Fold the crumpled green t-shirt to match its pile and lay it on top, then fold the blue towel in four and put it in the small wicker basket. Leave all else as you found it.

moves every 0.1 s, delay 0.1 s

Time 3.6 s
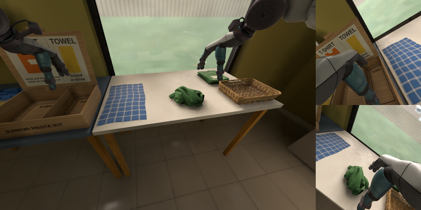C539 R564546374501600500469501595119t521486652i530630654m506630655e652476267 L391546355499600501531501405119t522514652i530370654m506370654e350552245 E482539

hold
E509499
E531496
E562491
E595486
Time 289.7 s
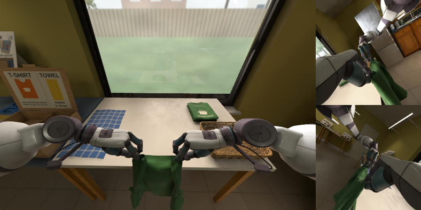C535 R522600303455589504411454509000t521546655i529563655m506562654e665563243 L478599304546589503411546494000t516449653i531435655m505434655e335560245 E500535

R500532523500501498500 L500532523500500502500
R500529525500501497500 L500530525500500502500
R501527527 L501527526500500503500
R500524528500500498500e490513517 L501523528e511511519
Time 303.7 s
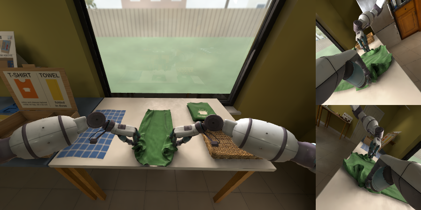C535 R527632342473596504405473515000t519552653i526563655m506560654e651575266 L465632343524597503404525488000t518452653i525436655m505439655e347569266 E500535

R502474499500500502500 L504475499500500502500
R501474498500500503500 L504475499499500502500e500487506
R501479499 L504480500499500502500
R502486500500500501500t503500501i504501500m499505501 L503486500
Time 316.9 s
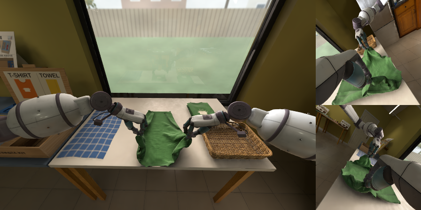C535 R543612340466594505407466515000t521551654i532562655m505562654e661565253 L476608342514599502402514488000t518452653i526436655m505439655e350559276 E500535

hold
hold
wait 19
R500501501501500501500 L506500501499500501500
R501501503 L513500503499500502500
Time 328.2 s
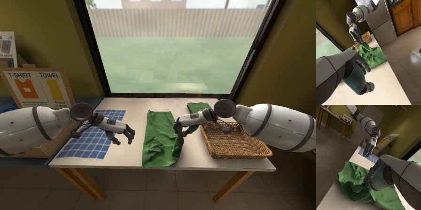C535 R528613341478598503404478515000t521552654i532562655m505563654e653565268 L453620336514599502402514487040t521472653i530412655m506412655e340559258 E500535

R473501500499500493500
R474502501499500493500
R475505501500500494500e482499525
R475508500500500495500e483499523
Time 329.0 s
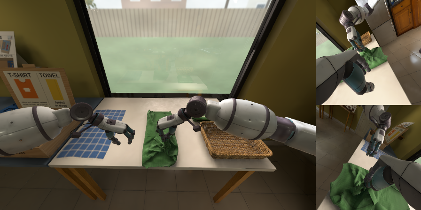C535 R508620341495600501401495515000t521552654i532562655m505563655e637567288 L453620336514599502402514487040t521472653i530412655m506412655e340559258 E500535

R485519500500500497500
R487520500500500497500
R490518500
R493514500500500499500
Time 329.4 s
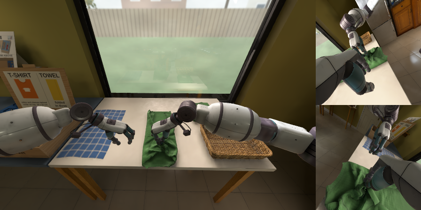C535 R503628341499600500401499515000t521552654i532562655m505563655e632571292 L453620336514599502402514487040t521472653i530412655m506412655e340559258 E500535

R497507500
hold
hold
R500500500
hold
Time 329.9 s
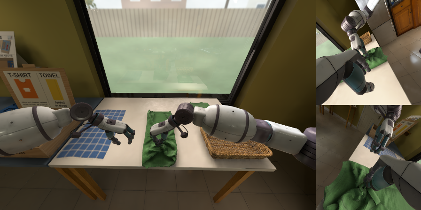C535 R502630341500600500401500515000t521552654i532562655m505563655e631572293 L453620336514599502402514487040t521472653i530412655m506412655e340559258 E500535

hold
R498500503
R495500505
R492500507
R491501508e491498509
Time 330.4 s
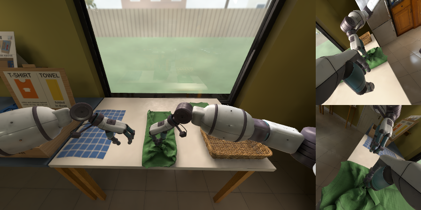C535 R500630343500600500401500515000t521552654i532562655m505563655e629573294 L453620336514599502402514487040t521472653i530412655m506412655e340559258 E500535

R492504507
R493506506
R496508503
R498507502
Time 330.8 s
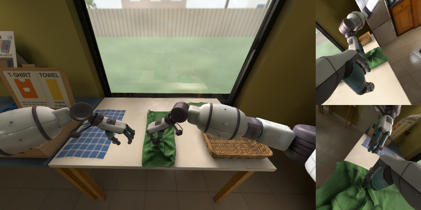C535 R497632345500600500401500515000t521552654i532562655m505563655e626573297 L453619336514599502402514487040t521472653i530412655m506412655e340558258 E500535

R499505501
hold
hold
hold
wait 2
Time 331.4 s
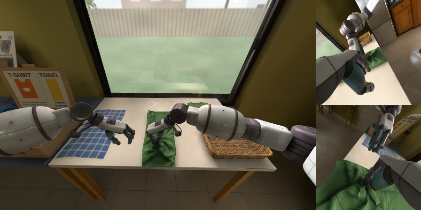C535 R497633346500600500401500515000t521552654i532562655m505563655e625574297 L453619336514599502402514487040t521472653i530412655m506412655e340558258 E500535

R498500498
R496500496
R495500495
R496500495
R496500495
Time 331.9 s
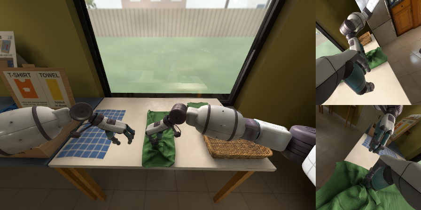C535 R495633344500600500401500515000t521552654i532562655m505563655e625574297 L453619336514599502402514487040t521472653i530412655m506412655e340558258 E500535

R496500496
R497500497
R499500499
hold
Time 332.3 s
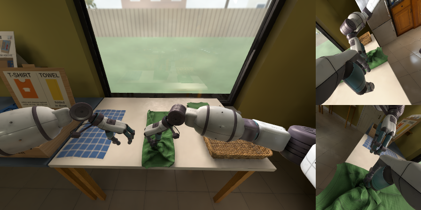C535 R494633342500600500401500515000t521552654i532562655m505563655e624575297 L453619336514599502402514487040t521472653i530412655m506412655e340558258 E500535

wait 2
Rt503522491i497485494m501494497
Rt502503497i498500498m501506499
Rt501487499i499515500m501512500
Rt501482500i499520500m500518500
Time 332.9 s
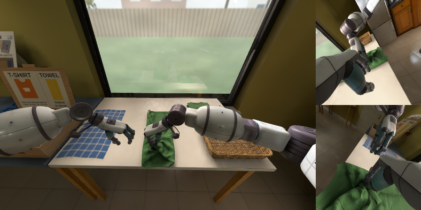C535 R494633343500600500401500515000t520551653i532565655m506567654e624575297 L453619336514599502402514487040t521472653i530412655m506412655e340558258 E500535

Rt502478501i498519500m500515500
Rt500487500m500511500
Rt500495500i499504499m500504500
hold
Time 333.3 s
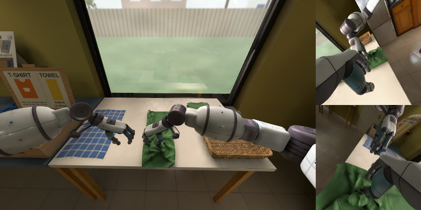C535 R494633343500600500401500515033t522531653i530585654m506584654e624575297 L453619336514599502402514487040t521472653i530412655m506412655e340558258 E500535

Ri500499500
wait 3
R501491500500500501500t500498500i500502500m500503500 L501500500
R503481500500500502500t500496500i500504500m500504500
R507475500500500503500 L503500500
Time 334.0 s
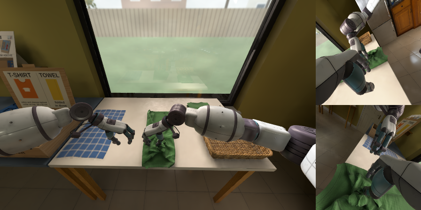C535 R494632342499600500401499515033t522531653i530584655m506584654e625574297 L453619336514599502402514487040t521472653i530412655m506412655e340558258 E500535

R511475499500501504500e515489491 L506500501
R520479498501501503500e521488486 L510500502500499501500
R529486497501501502500e525490480 L513500504500498502500
R536492496500502502500e529493474 L517500505500498502500
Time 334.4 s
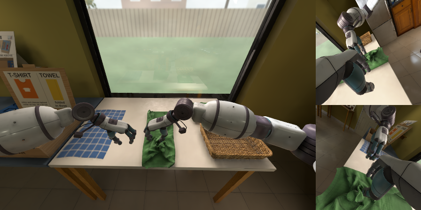C535 R499622342495600501401494516040t521528653i530588655m506588654e631570294 L456620337514599502402514487040t521472653i530412655m506412655e341559260 E500535

R540493496500502502500e531492470 L518499505500498502500
R540497495499502502500e529493470 L518500503499498502500
R538499495499503501500 L517499501500497502500
R537501494500504500500 L517500500500497501500
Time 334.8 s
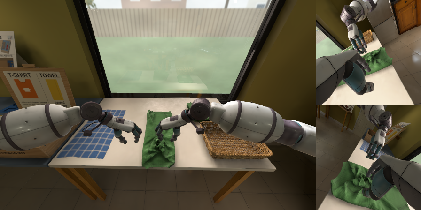C535 R517619340491600502402491519040t521528653i530588655m506588654e646566278 L464620339510599501402510483040t521472653i530412655m506412655e345560268 E500535

R535501494500504500500 L516499500500496501500e506498510
R528503495500503500500 L513500500500496501500e505496509
R520504497500503499500 L510500500e503498506
R510503498 L505501500500499500500e501502502
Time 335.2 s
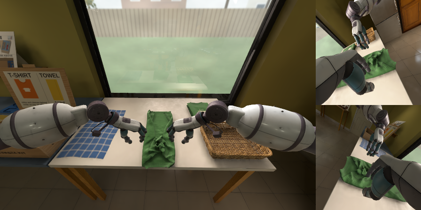C535 R531620338491600503404491525040t521527653i530588655m506588654e654564268 L470620339508600502403508478040t521472653i530412655m506412655e347560272 E500535

hold
hold
hold
R499500501t500503500i500498500m500499500 L498500499
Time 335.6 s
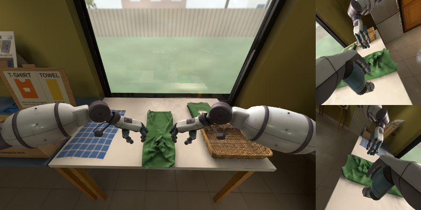C535 R532620337492600503404491526040t521527653i530588655m506588654e655563267 L471620339508600502403509477040t521472653i530412655m506412655e348560272 E500535

R498501501499499500500t500506500i500494500m500495500 L495500499
R496502501500498500500 L492501499500501499500
R494503501500498500500t500505500i500494500m500495500 L489501498500501498500
R493504500t500504500i500494500m500495500 L488500498500501498500
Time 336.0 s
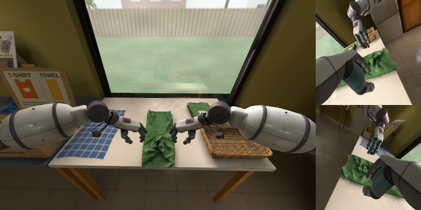C535 R531620338492600503403491524030t522533653i530583655m506584654e653564269 L468620338509600502403510478040t521472653i530412655m506412655e346560269 E500535

R493504500500498500500i500494500m500495500 L488500498
R494505501t500503500i500494500m500495500 L489500498501501499500
R494505502500498500500t500504500i500494500m500495500 L489500498501501499500
R493505501t500504500i500494500m500495500 L489500498500501498500
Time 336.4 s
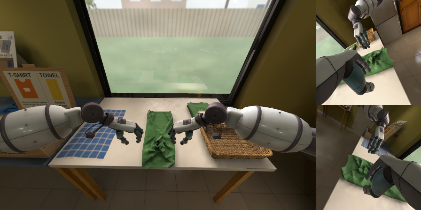C535 R528622338492600502403492522020t522536653i530576655m506578654e651566271 L463620337511599503403512479040t521472653i530412655m506412655e343559264 E500535

R492505501500498500500t500504500i500494500m500495500 L488500498
R493506501500498500500t500504500i500494500m500495500 L489500497500501499500
R493506501t500504500i500494500m500495500 L489500497501501498500
R493507501500499500500t499504500i500495499m500495500 L488500497500501498500
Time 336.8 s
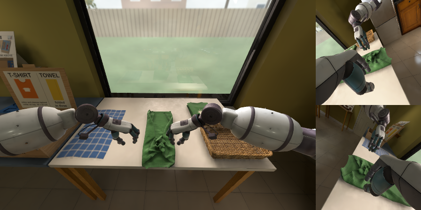C535 R525624338492600502402492519010t522541653i529569655m506572654e650567273 L459620336513599503403514481040t521472653i530412655m506412655e341559261 E500535

R492507501500498500500t499505500m500495500 L488500497500501498500
R492508502t500505500m500495500 L488500497500501497500
R492508502500499500500t500505500 L488501497500502497500e494495489
R491508501500498500500t500505500e494502507 L489501497501502497500
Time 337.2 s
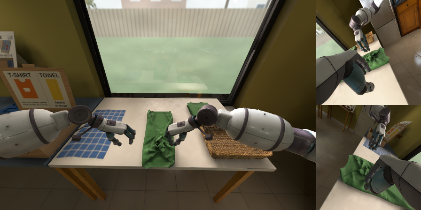C535 R522628339492600501402492517000t521547653i529564654m506566655e646570276 L454619335518598503403518483040t521472653i530412655m506412655e338558254 E500535

R491508501t500502499 L490500497501501497500
R492507501t501510497i500493498m500496499 L491500496500500497500
R492507501t502518493i500487495m500494497 L492501496500500497500
R493505501t502520492i499486494m500494496 L494500497
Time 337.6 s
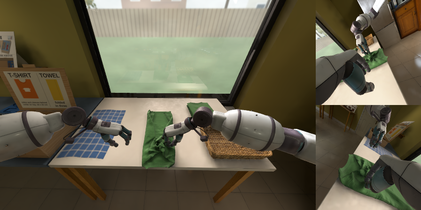C535 R518632340492600501402492515000t521550653i530564654m506563654e644572279 L450620333522597504404522484040t521472653i530412655m506412655e336557249 E500535

R495504500t502512496i499491497m500498499 L496500498500500499500
R498502500t501504499i499496499m500501501
Rt502511496i500490496m501498499
R500500500t503521491i500484493m501494497
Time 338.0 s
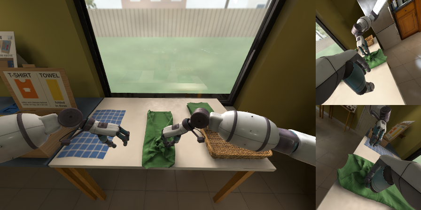C535 R516633340492600501402492515000t521551652i529564655m506562654e643573280 L448620333524597504404524484040t521472653i530412655m506412655e336557248 E500535

Rt504524490i499483492
Rm500494497
R499500500t504522491i498484493
R497500500
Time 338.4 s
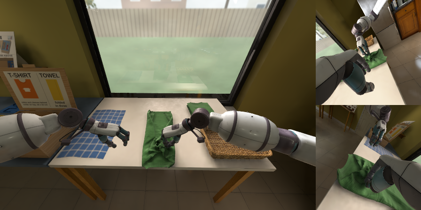C535 R516633340492600501402492516000t520552652i528564654m506560653e643573280 L448620333524597504404524484040t521472653i530412655m506412655e336557248 E500535

R494500500t505522491i502483493
R490499500
R486499500
R485500500
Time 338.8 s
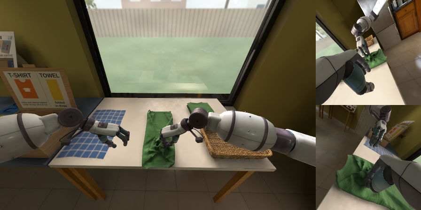C535 R514633340492600501402492516000t520552652i529563654m505560653e641573281 L448620333523597504404524484040t521472653i530412655m506412655e335557248 E500535

R485500500
R485499499
R485499499e492500509
R485500499e492500509
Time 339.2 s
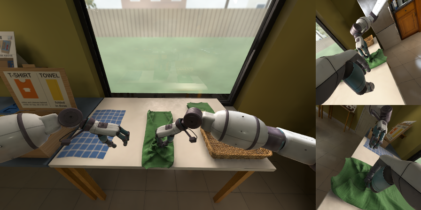C535 R506633340492600501402492516000t520553652i529563654m505560653e636575286 L448620333523597504404524484040t521472653i530412655m506412655e336557248 E500535

R485500500
R486501500
R486500499
R485500499
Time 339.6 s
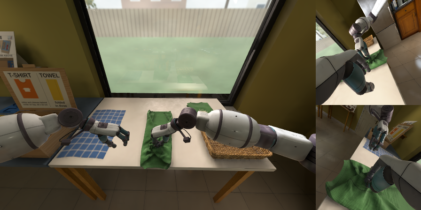C535 R501633340492600501402492516000t520553652i529563654m505560653e633575289 L448620333523597504404524484040t521472653i530412655m506412655e336557248 E500535

R485501499
R485501499
R486501499
R485500499
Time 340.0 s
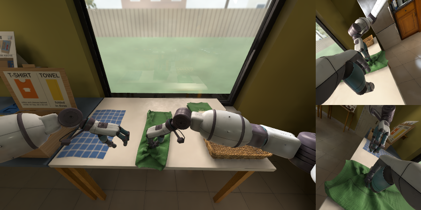C535 R494633339492600501402492516000t520553652i529563654m505560653e629577293 L448620333523597504404524484040t521472653i530412655m506412655e336557248 E500535

R486501499
R489501499e493500506
R492500500
R495500500
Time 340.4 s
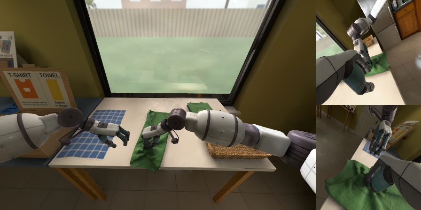C535 R489633339492600501402492516000t520553652i529563654m505560653e625578296 L448620333523597504404524484040t521472653i530412655m506412655e336557248 E500535

hold
hold
hold
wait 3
R501489500
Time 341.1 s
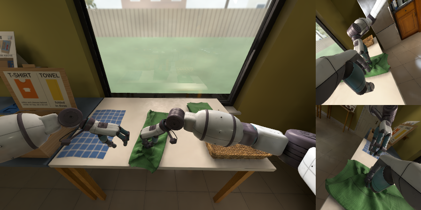C535 R487633339492600501402492516000t520553652i529563654m505560653e624578296 L448620333523597504404524484040t521472653i530412655m506412655e335557248 E500535

R502479500t504514494i500491495m500501499
R506474500t502495499i500508500m500511501
R513475499500501500500t502480502i500521501m499523502
R528479499500502500500t501479503i500523501m499526504e524484486
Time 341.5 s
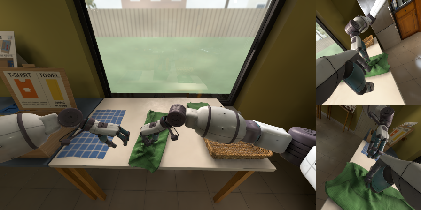C535 R489626339492600502402492516000t520553651i530565654m505563652e625575297 L448620333524597504404524484040t521472653i530412655m506412655e336557248 E500535

R541486499500502500500t500480502i500517500m501517501e533484477
R545492497500503501500m501508500e534488471
R544498496499504500500m501502499
R542500495499504500500i500501500
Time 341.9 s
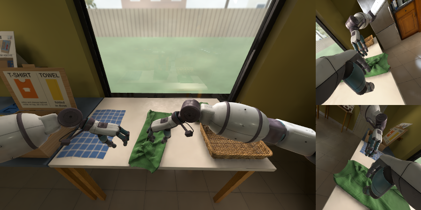C535 R506619338491600502402491520038t521529653i530587654m506588655e641568284 L448620333524597504404524484040t521472653i530412655m506412655e335557248 E500535

R540502495500504500500t500499500
R532502495500503499500
R524502496499502499500
R512501498
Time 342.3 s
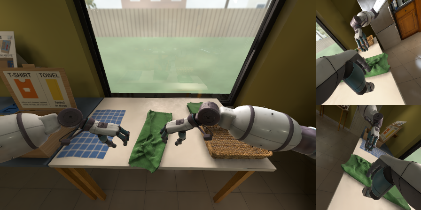C535 R521620335492600503404491525039t521528653i530588654m506588655e650566273 L448620333524597504404524484040t521472653i530412655m506412655e335557248 E500535

hold
hold
hold
R494501494501499503500t500498500i500501500m500501500 L505502496500502500500t500501500i500499500m500499500
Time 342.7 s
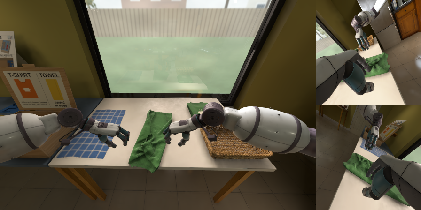C535 R523620335492600502404491525039t521528653i530588654m506588655e651566272 L448620333524597504404524484040t521472653i530412655m506412655e336557248 E500535

R488503486502497507500t500496500i500504500m500504500e503503494 L511505492500505500500t500504500i500496500m500496500
R481506479502495510500t500496500 L518508488500507501500
R476508476502494513500 L521509486500509502500
R474509475503494514500 L521511487500510502500
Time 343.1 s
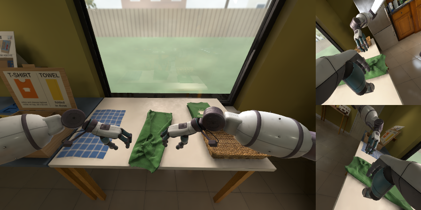C535 R518621330483598504404483521045t521525653i530591654m506591655e652567270 L453621330523597503403523490046t521475653i530409655m506409655e337559251 E500535

R476510478503494514500 L520512488500509502500
R476512480502495511500 L518512489500508502500
R476513482501497509500 L517512490500507502500
R478513484501498508500 L514512492500506502500e508504514
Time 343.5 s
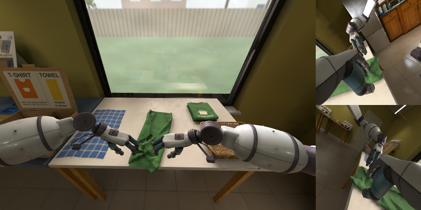C535 R505626319463593505408463511047t521524653i530592654m506592655e650578267 L462627323520598500402520505047t521476653i530408655m506408655e341564259 E500535

R483513488500498507500 L511512493500506502500
R490512493500499505500 L506512496500504502500
R495511496 L503512498
R498508498 L501509499
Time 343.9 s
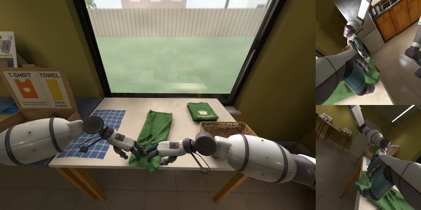C535 R498631315455589505411455509047t521524653i530592654m506592655e648584265 L466633321517599498402517512047t521476653i530408655m506408655e344566262 E500535

R499505499 L500506499
L500503500
R500501500
hold
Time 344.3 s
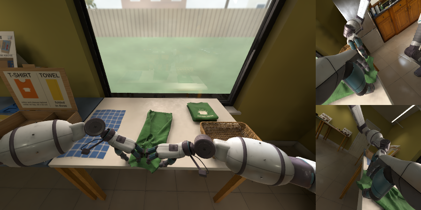C535 R498633314455589505411455509047t521524653i530592654m506592655e648585265 L466635321517599498402517511047t521476653i530408655m506408655e344567263 E500535

Lt500501500
R500500500500500499500e500496503
R499501500500499495500e497493510 L500501500500500501500
R498502501499499491500 L500502500500500502500
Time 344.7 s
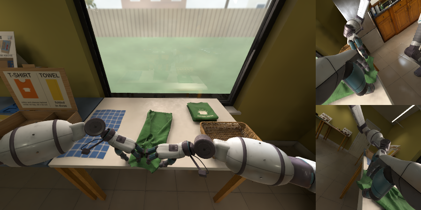C535 R498633314456590505411456509047t521524653i530592654m506592655e647583267 L466635321517599498402517511048t521476653i530408655m506408655e344566263 E500535

R497503501499500489500 L500502500500500503500
R497503501499500489500 L501502500500500503500
R498503501499500488500 L501501500500500503500t501502500
R498503502499500489500 L501501500501500502500
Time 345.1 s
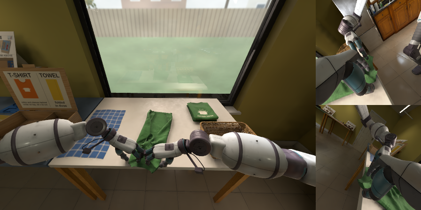C535 R498635315471596503405471509047t521524653i530592654m506592655e643581275 L466635321512599498401512511047t521475653i530408655m506408655e345566265 E500535

R499501501499500493500
hold
Rm500501500 Lt499501500
Lm501498500
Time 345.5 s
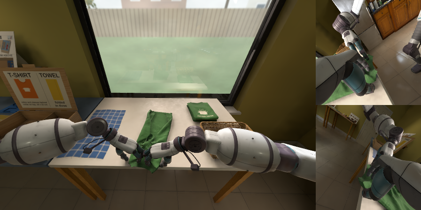C535 R498635315479598502403479510047t521524653i530592654m506591655e642581277 L466635321511599499401511511047t522476653i530408655m505409655e345566265 E500535

R499501501t500503500i500499500m500498500 Lt499499500i500502500m500501500
Rt500506500i500496500m500495500 L500501500t500496500i500505500m500505500
hold
Rt500505500i500496500m500495500 Lt500496500i500505500m500505500
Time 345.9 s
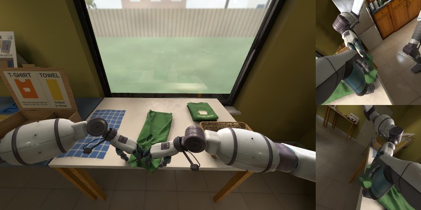C535 R497636315479598502403479510041t521528653i530590654m506588655e641581277 L466635321511599499401511511043t522475653i530411655m506412655e345566265 E500535

Rt500504500i500496500m500495500 Lt500496500i500505500m500505500
Rt500504500i500496500m500495500 Li500505500m500505500
Rt500504500i500496500m500495500 Lt500496500i500505500m500505500
Rt500504500i500496500m500495500 Lt500496500i500505500m500505500
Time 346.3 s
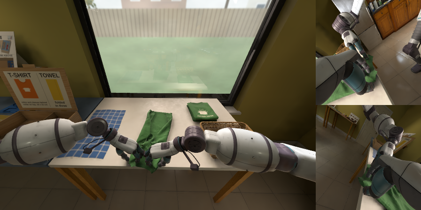C535 R497636315479598502403479510030t521533653i530585654m506582655e641581277 L466635321511599499401511511033t522471653i530417655m506418655e345566265 E500535

Rt500504500i500496500m500495500 Lt500496500i500505500m500505500
Rt500505500i500496500m500495500 Lt500496500i500505500m500505500
Rt500505500i500496500m500495500 Lt499496500i500505500m500505500
Rt500505500i500496500m500495500 Lt499495500i500505500m500505500
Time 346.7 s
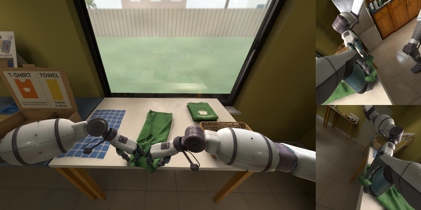C535 R497636315479598502403479510019t522538653i530579654m506575655e641581277 L466635321511599499401511511022t522467653i530424655m506424655e345566265 E500535

Rt500505500i500496500m500495500 Lt500495500i500505500m500506500
Rt500505500i500495500m500495500 Lt500495500i500506500m500506500
Rt500505500i500495500m500495500 Lt500495500i500506500m500506500
Rt500505500i500495500m500495500 Lt500495500i500506500m500506500
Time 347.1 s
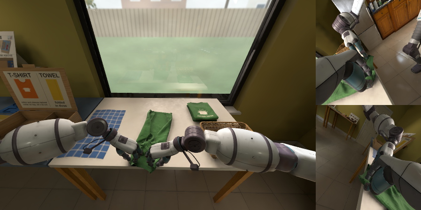C535 R497636315479598502403479510009t522543654i530575655m506570655e641581277 L466636321511599499401511511012t521462653i530429655m506430655e345566265 E500535

Rt500505500i500495500m500495500 Lt500495500i500506500m500506499
Rt500505500i500495500m500494500 Lt500495500i500506499m500507499
Rt500505500i500495500m500494500 Lt500494500i500507499m500506499
Rt500506499i500494499 Lt500493500
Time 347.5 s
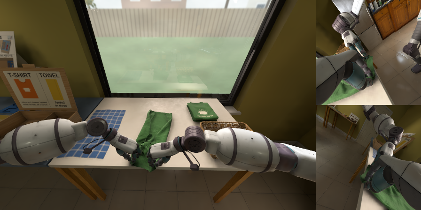C535 R497636315479598502403479510000t522547654i530569655m506564656e641581277 L466635321511599499401511511002t521458654i530435655m505436655e345566265 E500535

Rt500508499i500493500 Lt500493498
Rt500504498i500493499 L500501500499500501500t501481494i499512495m501508496
Rt500505499 Lt503471489i499518492m501511494
Rt501516495i499490496m500494497 L500501500500500500500t503468488i499520491m502512494
